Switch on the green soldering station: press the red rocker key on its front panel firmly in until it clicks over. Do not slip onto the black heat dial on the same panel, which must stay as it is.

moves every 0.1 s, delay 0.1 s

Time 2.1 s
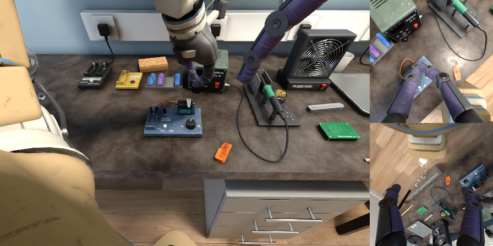C546 R527523277500600500430500572126t500426646i500574647e551484225 L511557335530589534574501433000t500481642i500470658e439482323

L517520519511499489500t500487486i500507500
L511515512509499491500t500486485i500513499
L505509506506499494500i500507500
L502502502t500485485i500513499
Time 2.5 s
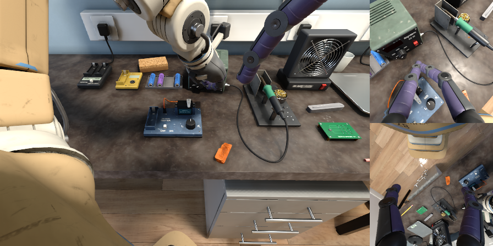C546 R527523277500600500430500572126t500426646i500574647e551484225 L519566345541579547575500434000t500482641i500470658e447488330

Lt500486487i500508500
Li500512499
Li500508500
hold
L500498498
L500497498
Lt500482483
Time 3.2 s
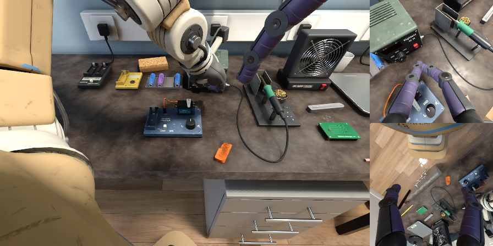C546 R527523277500600500430500572126t500426646i500574647e551484225 L520567346542577549576500434000t500483641i500471658e448488330

Lt500484486
Lt500482484i500507500
Lt500485487i500512499
L502500501t500483485i500506500
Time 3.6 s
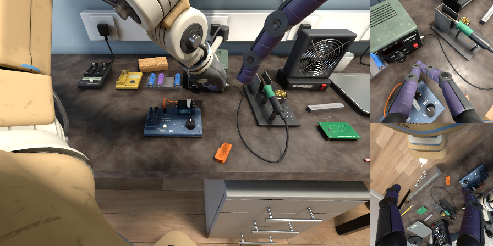C546 R527523277500600500430500572126t500426646i500574647e551484225 L520566345542577549575500434000t500481640i500470658e448488330

L511509510t500488489i500513499e511517515
L518516519t500487489e516525522
L516515523e511522518
L511509521e504516512
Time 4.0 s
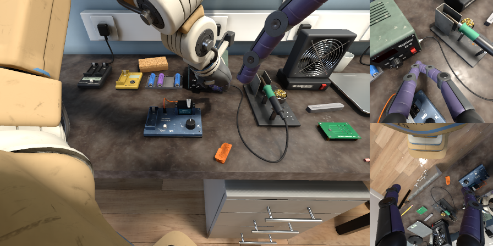C546 R527523277500600500430500572126t500426646i500574647e551484225 L525571351542577548576500434000t500480640i500470658e451494335

L505503515t500488489
L502500510i500509500
L501499507t500488489i500513499
L501499506
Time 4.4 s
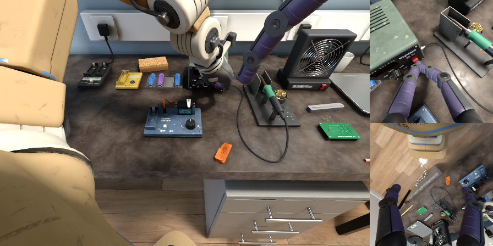C546 R527523277500600500430500572126t500426646i500574647e551483225 L528573358542577548575500434000t500480640i500470658e452498338

L501499504t500489490i500514498
L501499503t500487489i500515498
Lt500488490i500516498
Lt500487488i500518498
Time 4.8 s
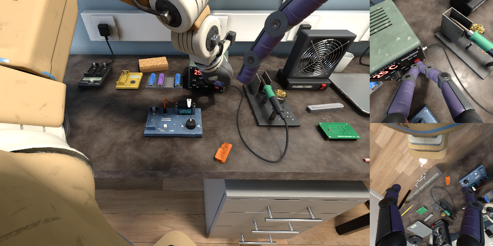C546 R527523277500600500430500572126t500426646i500574647e551484225 L528573359542577548576500435000t500480640i500472657e452499339

L502498500t500488489i500520497
L501496493t500487488i500522497
L499492485t500488489i500516499
L495484475t500487488i500512499
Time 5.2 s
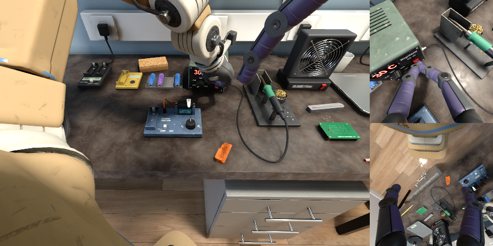C546 R527523277500600499430500572126t500426646i500574647e551484225 L528573357542577549576500435000t500480640i500472658e452498338

L492476469i500510500
L490470468t500489490i500513499
L488465467t500489490
L487463469t500488489e487480479
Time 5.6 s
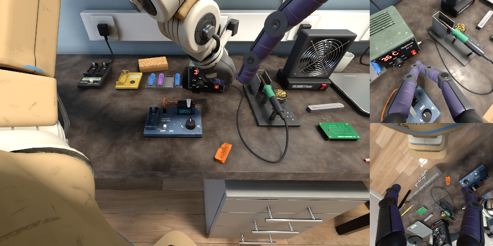C546 R527523277500600500430500572126t500426646i500574647e551484225 L524562345543576549575500434000t500480639i500469658e450489331

L488464472t500489490i500509500e487486483
L491471478t500487489i500513498e490491488
L494480485t500489491e495494492
L498489492t500488490i500510499e499498497
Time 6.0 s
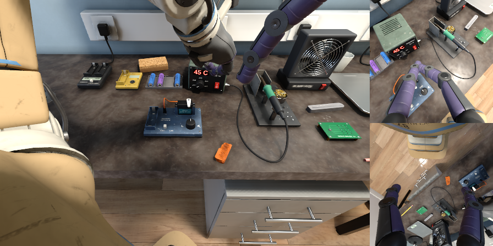C546 R527523277500600500430500572126t500426646i500574647e551484225 L519549335543576549575500434000t500479639i500470658e444482323

Lt500490491i500513499
Lt500489490
Lt500489491
Lt500495496i500513499
Lt500507504i500502500
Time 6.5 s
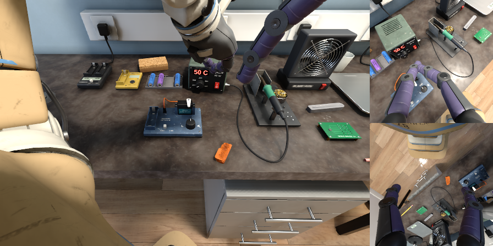C546 R527523277500600500430500572126t500426646i500574647e551484225 L519547334542577549575500434000t500478639i500469657e444481322

Lt500532513i500480498
L499499499t500564516i500460492
Lt500588502i500457489
Li500469490
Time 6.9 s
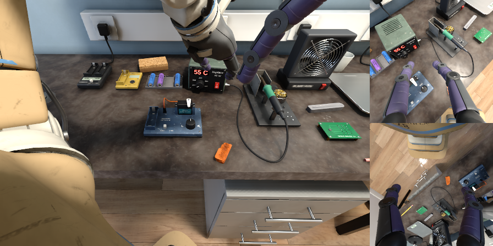C546 R527523277500600500430500572126t500426646i500574647e551484225 L519547334542577549575500434065t500526656i500444654e443481322

Lt500534491
Lt500511495i500494498
Li500499499
Lt500501499i500502500
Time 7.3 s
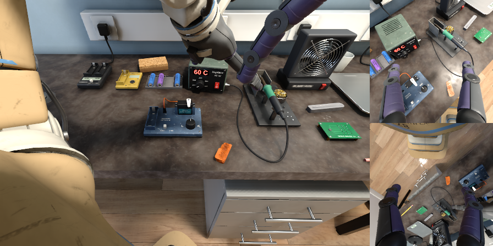C546 R527523277500600500430500572126t500426646i500574647e551484225 L519547334542577549575500434126t500576646i500422646e443481322

hold
Lt500499500i500501500
hold
Lt500499500
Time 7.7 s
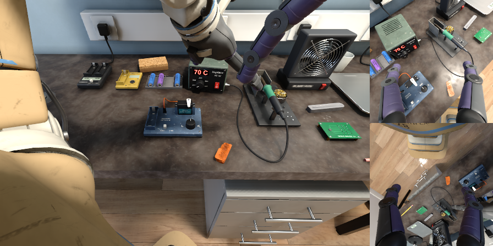C546 R527523277500600500430500572126t500426646i500574647e551484225 L519547334542577549575500434126t500576646i500425647e443481322

Li500501500
hold
Lt500499500i500501500
hold
hold
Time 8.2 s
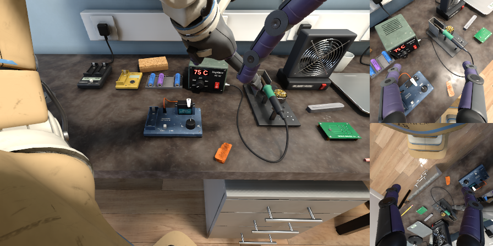C546 R527523277500600500430500572126t500426646i500574647e551484225 L519547334542577549575500434126t500575646i500426647e443481322

hold
hold
hold
